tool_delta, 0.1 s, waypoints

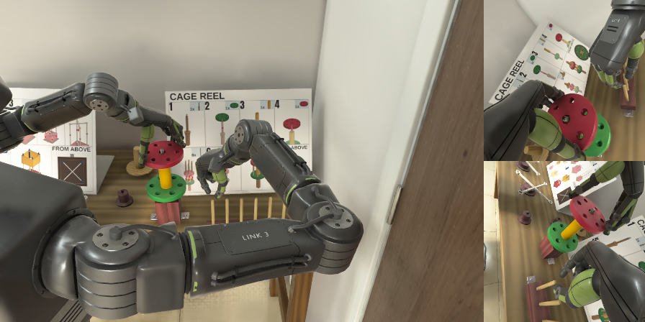R -65 680 784, 0 100 0, -80 0 60, 6, tips 16 30 124, 16 59 125, 6 44 73, -10 40 66, -21 39 59. L -189 615 856, 7 100 -3, -75 3 -66, 96, tips 15 12 123, 21 -103 125, 4 -101 126, -13 -95 122, -28 -96 107. Base. Camera 836, 1 60 80, 100 -1 0

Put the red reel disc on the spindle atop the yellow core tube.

R499500500500500500501t500503500i500499500m500500500r500500500l500500500 L500501502499499500488t502446501i499525504m500516500r501506501l500500500 B500500500
